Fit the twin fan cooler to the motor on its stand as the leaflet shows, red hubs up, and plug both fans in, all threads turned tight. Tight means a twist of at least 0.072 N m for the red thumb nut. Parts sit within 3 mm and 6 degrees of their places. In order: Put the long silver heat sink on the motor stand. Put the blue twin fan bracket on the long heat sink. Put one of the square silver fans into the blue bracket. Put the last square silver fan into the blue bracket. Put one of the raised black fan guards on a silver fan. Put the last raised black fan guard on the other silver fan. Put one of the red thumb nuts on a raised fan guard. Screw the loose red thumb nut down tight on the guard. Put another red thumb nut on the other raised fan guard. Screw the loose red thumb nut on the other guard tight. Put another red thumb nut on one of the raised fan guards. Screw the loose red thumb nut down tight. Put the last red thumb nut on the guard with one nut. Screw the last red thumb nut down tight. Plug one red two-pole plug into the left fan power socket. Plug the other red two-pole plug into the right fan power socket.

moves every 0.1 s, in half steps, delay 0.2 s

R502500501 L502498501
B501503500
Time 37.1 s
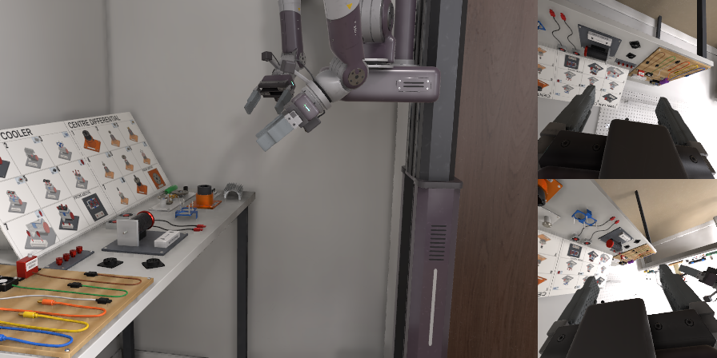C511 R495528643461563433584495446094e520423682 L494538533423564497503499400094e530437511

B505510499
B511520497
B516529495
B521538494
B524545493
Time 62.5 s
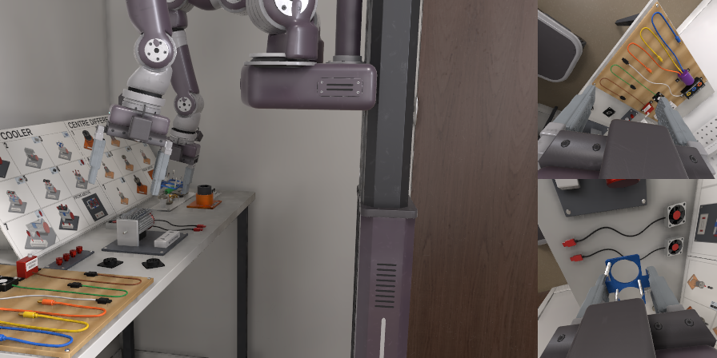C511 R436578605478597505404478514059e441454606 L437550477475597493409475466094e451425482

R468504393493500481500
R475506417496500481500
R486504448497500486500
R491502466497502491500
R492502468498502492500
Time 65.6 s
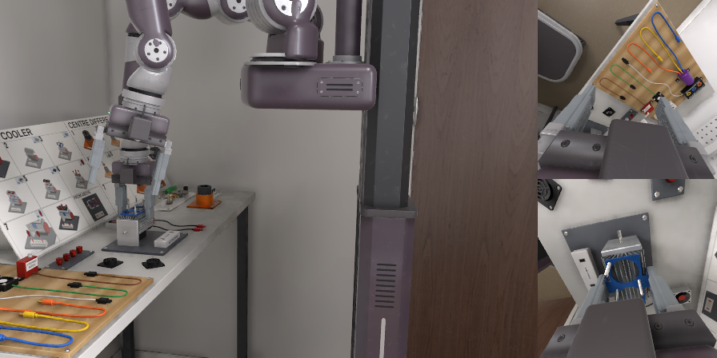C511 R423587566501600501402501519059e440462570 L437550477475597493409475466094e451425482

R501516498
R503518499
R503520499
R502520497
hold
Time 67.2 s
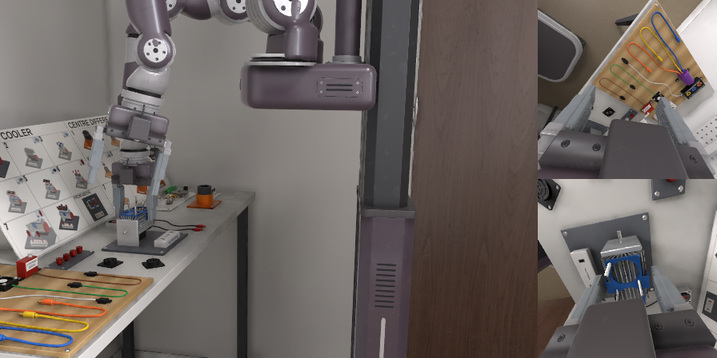C511 R423588566501600501402501519072e440463570 L437550477476597493409475466094e452425482

R501494503
R501470503
R501442503499500502492
R498426506497500505500
R489422517497498508489
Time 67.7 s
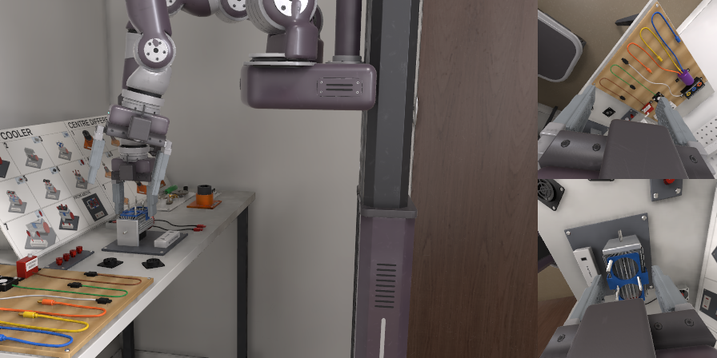C511 R423584566501600501402500519072e440460570 L437550477476597493409475466094e452425482

R468436546496500517500
R451456571497502522500
R453478572499502521500
R463492557500502514500
R468498549501502510500
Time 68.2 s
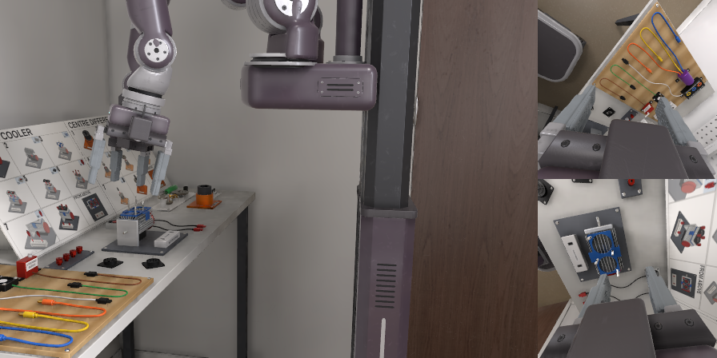C511 R415568576487599498403487519056e442444579 L437550477475597493409475466094e452425482

R468496546501502510500
R465510554502500504500
R461534570504498491500
R467562565503492478500
R480588545501486472500
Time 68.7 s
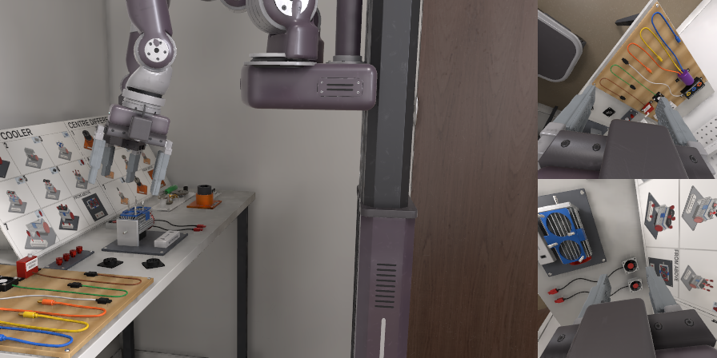C511 R405570589481598500404481520056e441446589 L437550477475597493409474466094e452425482

R496588524503486478500
R501568510502488487500
R504540505500492493500e516564501 Le497500501
R503514502
hold
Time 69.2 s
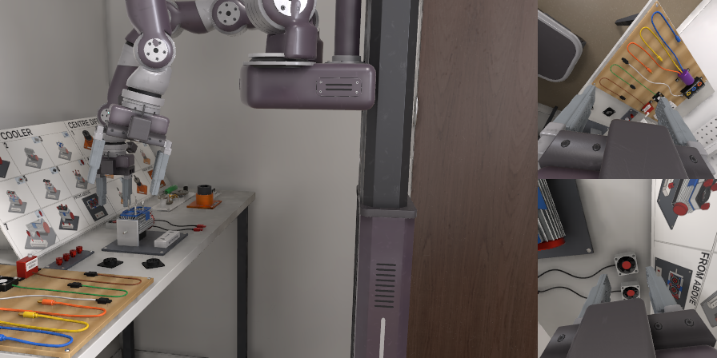C511 R401590598501600499400501509056e436470596 L437550478475597493409474466094e452425482

R503500499
hold
R501514498
R504536498503502499494
R504548498
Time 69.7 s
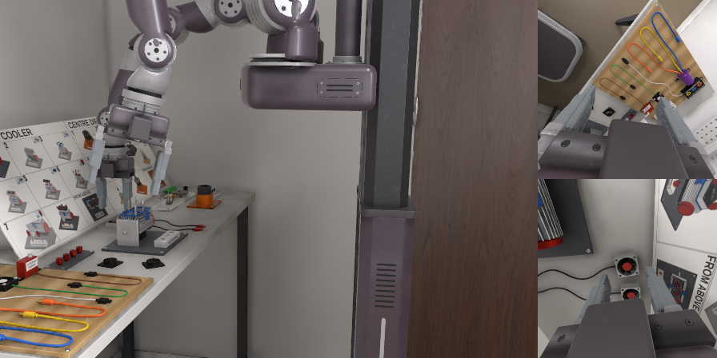C511 R401591598501600499400501509056e438474596 L437550477475597493409475466094e451425482

R504544498
R503528499
R503510499499500502500
R502500501
R503498502500500500485
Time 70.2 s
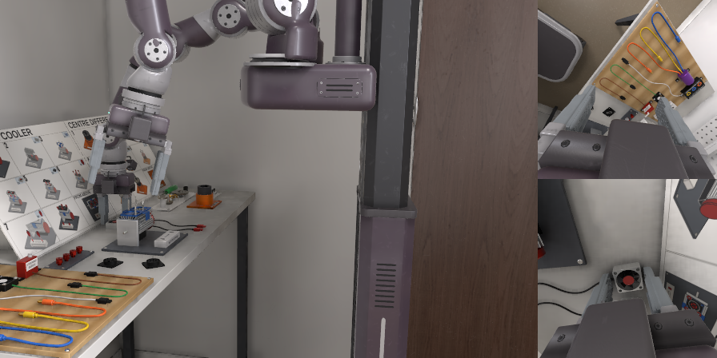C511 R401601597501600501400501509050e439485595 L437550477475597493409475466094e451425482

R502498501
hold
hold
R503494499499500502495
R508472498499502504500
R517446497501504510500
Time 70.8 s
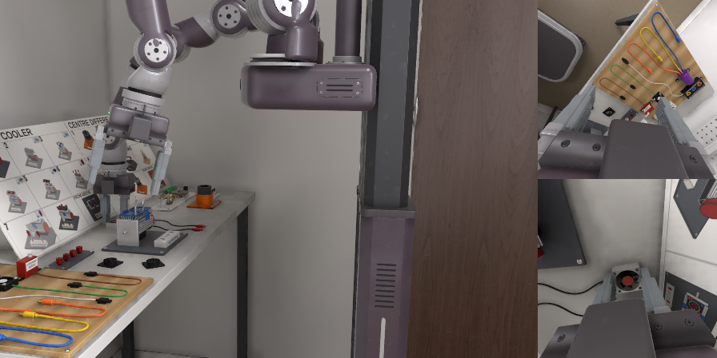C511 R401601597501600500400501509040e439485595 L437550477475597493409475466094e451425482

R541434489501508517500
R566430483498512525500
R581430479497514527500
R580432476496512524500e524418485 Le501500503
R575434463495510518500
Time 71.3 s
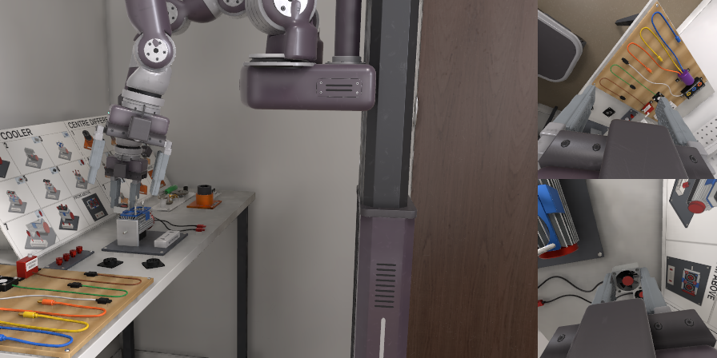C511 R410588595487599500402487515039e441465594 L437550477476597493409475466094e451425481

R566438447493508510500
R543456428495502490500
R517472408497496472500
R489490400499494466500
R473500403501494469500
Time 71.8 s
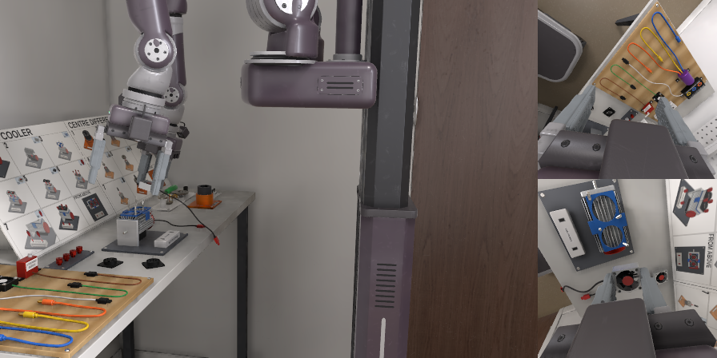C511 R427571583476597499406477524039e448446585 L437550478475597493409474466094e451425482

R471504421503494478500
R478500442503496485500
R493500471
hold
hold
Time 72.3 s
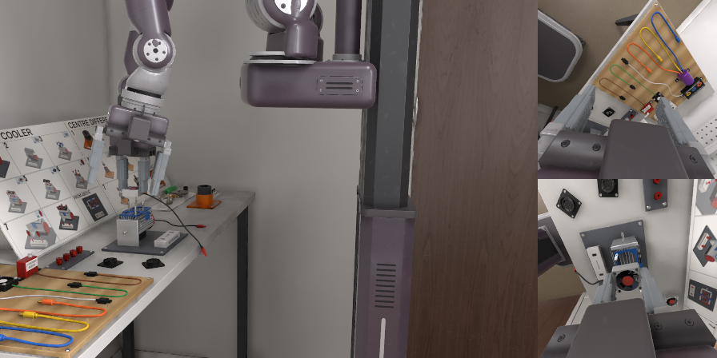C511 R422571562500600500402500519039e446448569 L437550477476597493409475466094e452425482

hold
hold
hold
hold
hold
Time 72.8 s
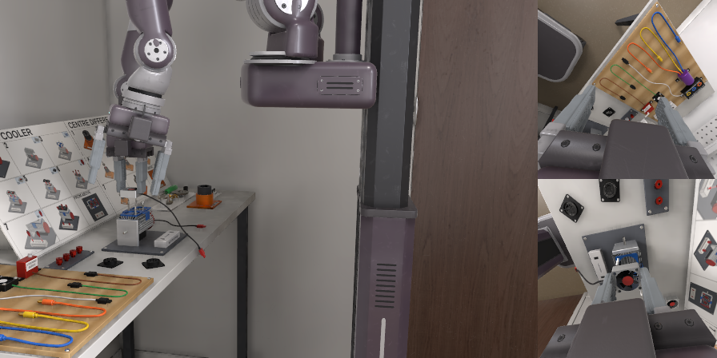C511 R422571560501600500402501519039e446449569 L437550477475597493409475466094e452425482

hold
hold
R501502503
R501508503
R503512502
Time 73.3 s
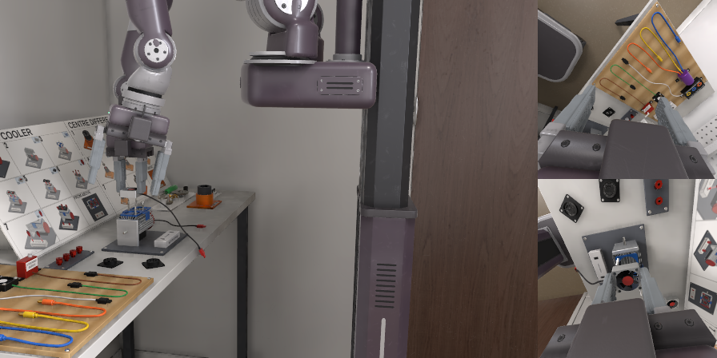C511 R422571560501600500402501519039e446449569 L437550477475597493409475466094e452425482

R503512502
hold
hold
R502498501
hold
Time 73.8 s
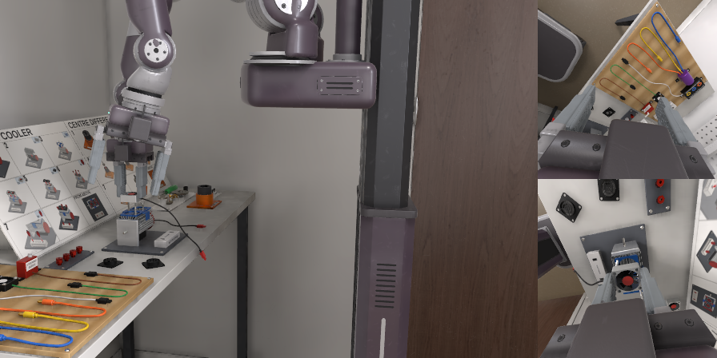C511 R422574561501600500402501519039e446451569 L437550477475597493409475466094e452425482

hold
R502498504501500498500
hold
hold
hold
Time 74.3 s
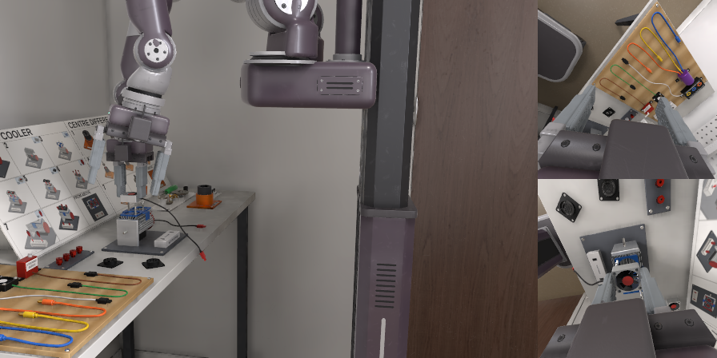C511 R422574561501600500402501519039e446451569 L437550477475597493409475466094e452425482

hold
hold
R503498502
hold
hold
hold
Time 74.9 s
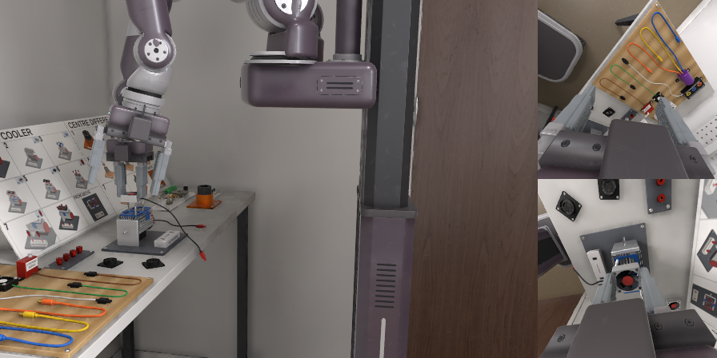C511 R422574561502600501402502519039e446451569 L437550477475597493409475466094e452425482

R501500503500498500490
R501502503
R502504501
R502504501
R502504501
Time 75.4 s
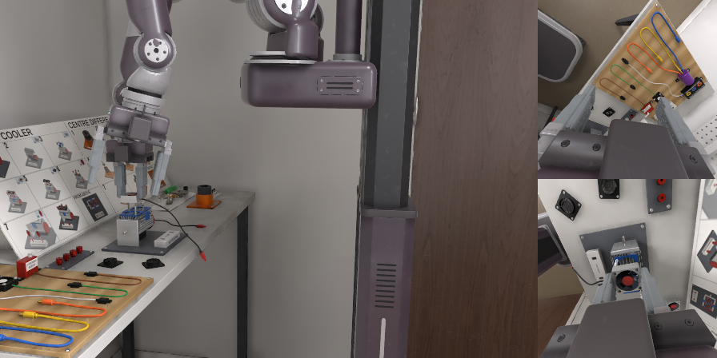C511 R422574561502600501402502518039e445452569 L437550477475597493409475466094e452425482

R503506502
R503506502
R503508502
R503510502500500500500
R503510502
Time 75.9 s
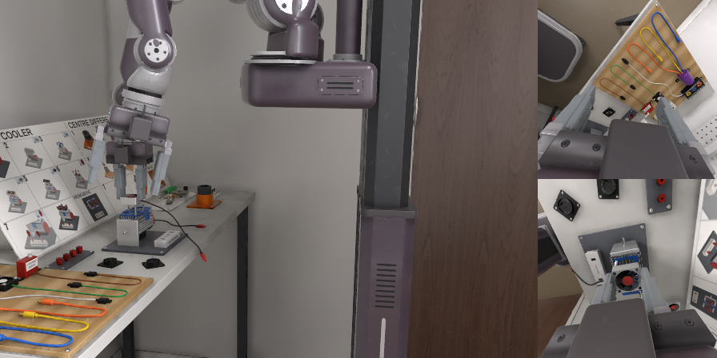C511 R422575561501600501402501518039e445453569 L437550477475597493409475466094e451425482

R503512502
R503516502
R504518505
R504518505
R505518503
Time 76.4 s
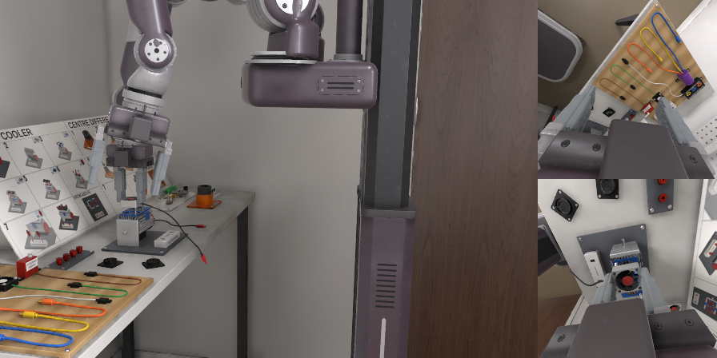C511 R422577561501600501402501518039e445454568 L437550477475597493409475466094e451425482

R505518503
R504518505
R502518504
R502518504
R504518505
